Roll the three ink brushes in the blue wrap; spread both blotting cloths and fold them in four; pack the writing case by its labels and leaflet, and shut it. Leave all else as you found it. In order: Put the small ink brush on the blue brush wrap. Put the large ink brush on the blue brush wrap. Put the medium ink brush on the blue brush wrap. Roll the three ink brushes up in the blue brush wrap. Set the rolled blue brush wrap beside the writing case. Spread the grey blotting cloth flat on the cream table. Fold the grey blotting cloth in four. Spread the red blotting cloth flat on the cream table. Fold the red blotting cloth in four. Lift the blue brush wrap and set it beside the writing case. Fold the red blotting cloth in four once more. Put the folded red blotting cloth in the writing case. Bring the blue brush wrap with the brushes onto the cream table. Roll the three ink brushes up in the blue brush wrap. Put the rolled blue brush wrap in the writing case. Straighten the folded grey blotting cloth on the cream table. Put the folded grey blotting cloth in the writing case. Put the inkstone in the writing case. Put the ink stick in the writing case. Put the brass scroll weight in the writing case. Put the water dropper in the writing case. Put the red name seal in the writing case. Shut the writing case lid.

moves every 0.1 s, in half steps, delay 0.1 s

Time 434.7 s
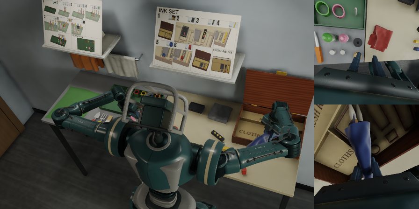C548 R591862488482598489556501417024e589784422 L419837527525597504581481444033e338779490

R500462506509510484500
R500462506508518482497e502478478
R500462506508522482500e502478482
R500470506507526484497e501482480
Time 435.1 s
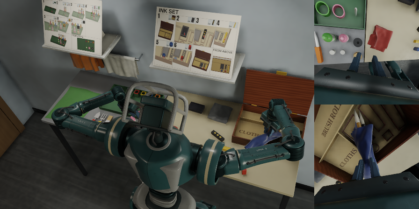C548 R591854489493600496548499412018e590780418 L419837526525597504581481444033e338779490

R498480505506526489500
R499492503504516494497
hold
R500500500500500500497
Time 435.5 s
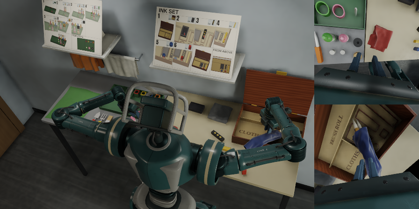C548 R591850490500600500535500406012e590778416 L419836526525597504581481444033e338779490

hold
R500500500500500500497
hold
hold
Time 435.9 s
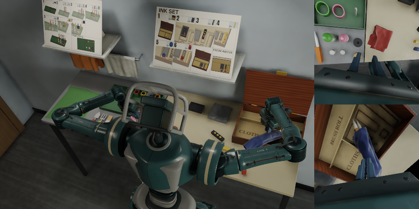C548 R591850490500600500535500406000e590778416 L419837527525597504581481444033e338779490

hold
hold
hold
hold
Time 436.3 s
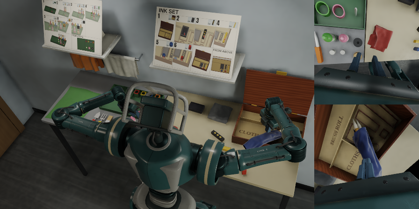C548 R591850490500600500535500406000e590778416 L419837527525597504581481444033e338779490

hold
hold
hold
hold
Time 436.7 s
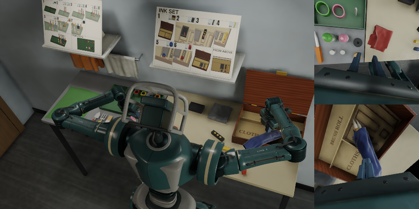C548 R591850490500600500535500406000e590778416 L419837527525597504581481444033e338779490

hold
hold
hold
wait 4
R498502501497494503511
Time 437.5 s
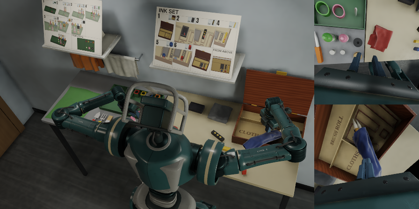C548 R591850490500600500535500406000e590778416 L419837527525597504581481444033e338779490

R498504501495488504527
R496506501492482507500
R496508500491478510534
R494510500489476511500
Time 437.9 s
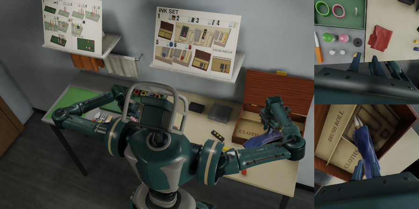C548 R591851490495600495546498411030e590779419 L419837526525597504581481444033e338779490

R494510500489474511536
R494510502490472513500
R496510501492472514536
R496510500492474514500
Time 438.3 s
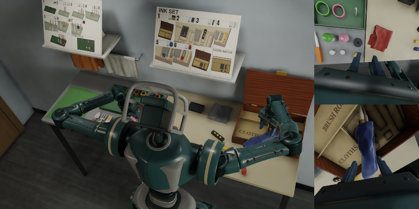C548 R589854490488598486563497422066e589780425 L419837527525597504581481444033e338779490

R496508500492476514532
R494508500492478512500
R496508501494480511520
R496506501495484508500
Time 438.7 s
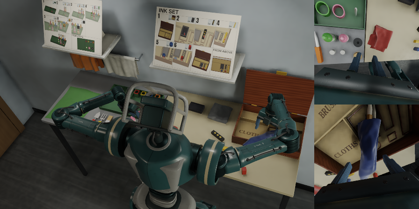C548 R588855490482596479575499434102e588782430 L419837527525597504581481444033e338779490

R498504501496490506500
R498502501499494503500
R500500500501498502500
hold
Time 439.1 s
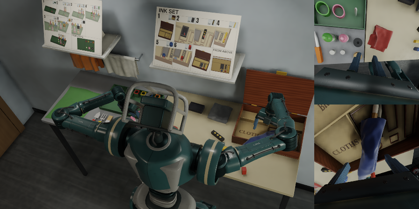C548 R588856490480595476578500438104e587783432 L419837527525597504581481444033e338779490

hold
R499510498
R496518495
R495526493
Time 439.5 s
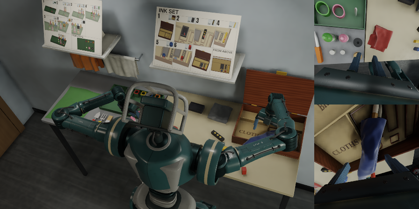C548 R588858490480595476578501438104e587784431 L419837527525597504581481444033e338779490

R495530493e500504500
R494534491
R493532492
R493532492
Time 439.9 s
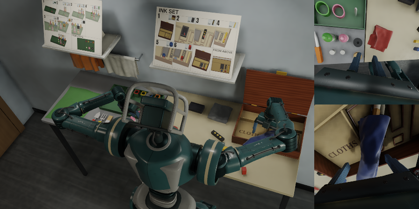C548 R587864488480595476578501438104e587785431 L419837527525597504581481444033e338780490

R493528494
R496524495
R497516497
R499510496
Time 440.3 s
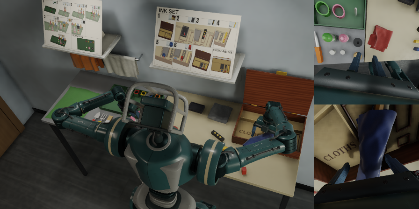C548 R586869487480595476578501438104e587787431 L419836527525597504581481444033e338780490

hold
hold
hold
R502498499500500500495
R504500499
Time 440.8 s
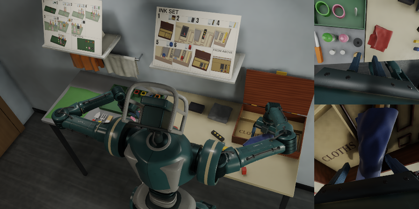C548 R585870487480595476578501438102e587788431 L419837527525597504581481444033e338780490

R504500499500500500495
R505500496500500500495
R505500496500500500495
R505500496500500500495
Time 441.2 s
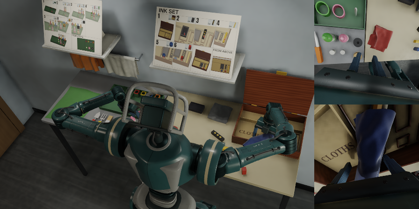C548 R587870486480595476578501438092e587788430 L419837527525597504581481444033e338780490

R506500498500500500495
R505500496500500500495
R503500497500500500495
R503500497500500500495
